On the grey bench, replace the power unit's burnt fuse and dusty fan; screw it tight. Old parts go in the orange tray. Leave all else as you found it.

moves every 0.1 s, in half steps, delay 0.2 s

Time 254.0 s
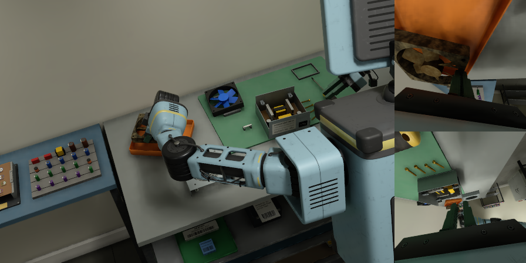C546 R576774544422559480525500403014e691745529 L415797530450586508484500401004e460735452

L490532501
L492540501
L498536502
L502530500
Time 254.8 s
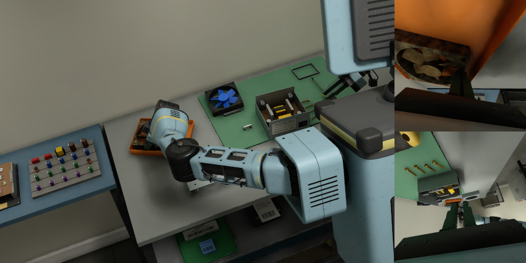C546 R576774544422559480525500403014e691745530 L413807530450586509483500401004e462739454

hold
hold
L500508500500500500510
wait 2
L502498500
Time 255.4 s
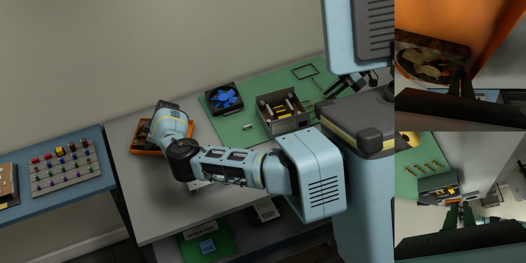C546 R576774544422559480525500403014e691745529 L413807530450586509483500401013e462740454

hold
hold
hold
hold
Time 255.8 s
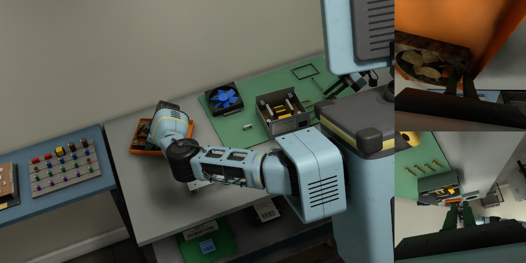C546 R576774544422559480525500403014e691745530 L413808530450586509483500401014e462740454

R471506492 L500474500
R438512481 L504448501500500498500
R411516473 L524440503501498494500
R401518470e414506524 L550452505502498488500
R411516473e421502519 L583464510505494479500e492478489
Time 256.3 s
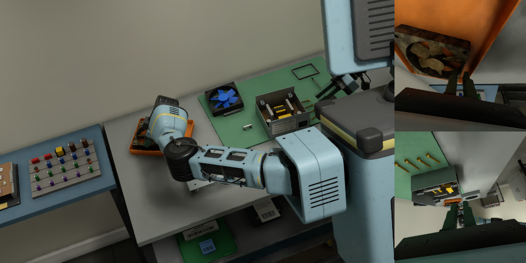C546 R564776541421558479525500403014e681747533 L416799530452587509484501401014e460736452

R434512481502500498500 L609478512506492471520
R467506489 L623482515506490469500
R490502499 L627484516505490468500
L627484516505490468500
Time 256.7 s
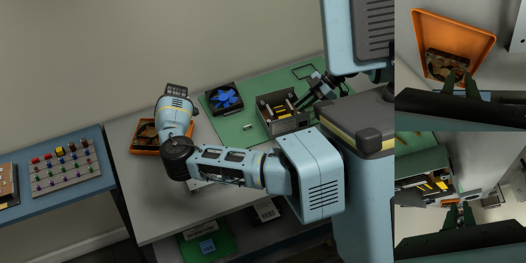C546 R549779536422559479526500403014e669747535 L434793532466593511488507401029e459733450

L629486514503490466500
L627486514503490466500
L627486516503490468500
L625486516501490468500
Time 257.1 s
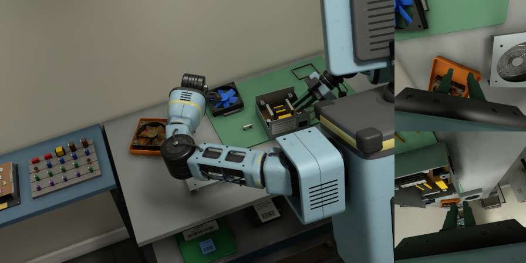C546 R549779536422559480525500403014e668747535 L461790535488599512498512401034e460733452

L627484514499490467500e512504526
L623482513499490467500
L623484515499490467500
L625486516499490467500
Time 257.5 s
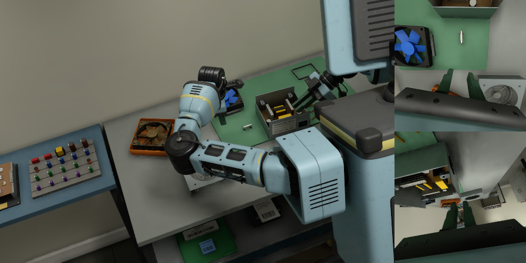C546 R549779537422559480525500403014e668747535 L489786538510599512509511401034e462735457

L625484516499490467500
L623486513497490467500
L621488513496490469500
L599492512496492473500
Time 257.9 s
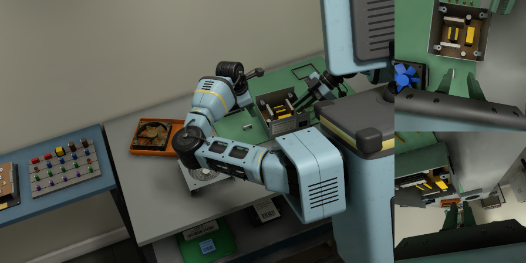C546 R549779536422559480525500403014e668747535 L520783542535593513520506402034e468740466

L574494508497496479500
L538496505499498490500
L512500502
L500500500
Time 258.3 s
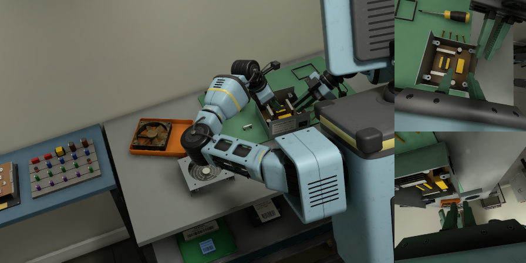C546 R549779537422559480525500403014e668747535 L536781544548587512524500403034e472743470

hold
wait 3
R500516502500502500500
R499532504
R500536502500502500500
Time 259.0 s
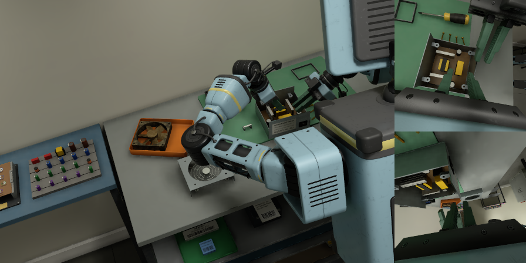C546 R549779537422559480525500403014e668747535 L536781544548587513525500403034e472743471

R500532502
R500528500
R500526498
R500516500
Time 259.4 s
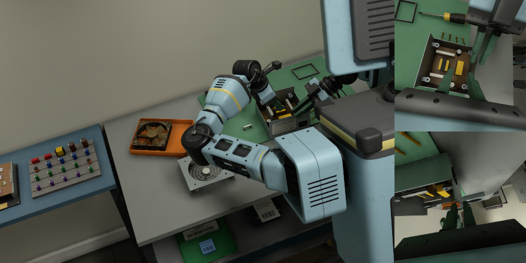C546 R549787537422559481524500403014e668751534 L536781544548587513525500403034e472743471

hold
hold
R500500500500500500486
hold
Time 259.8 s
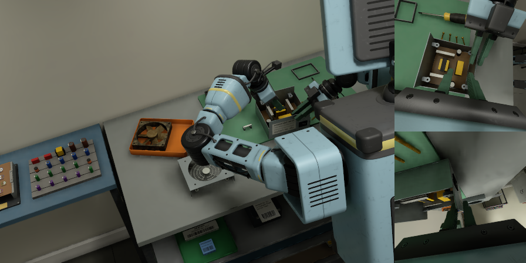C546 R549789537422559481524500403014e667753533 L536781544548587513525500403034e472743471

hold
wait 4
R500508500
R500514500
hold
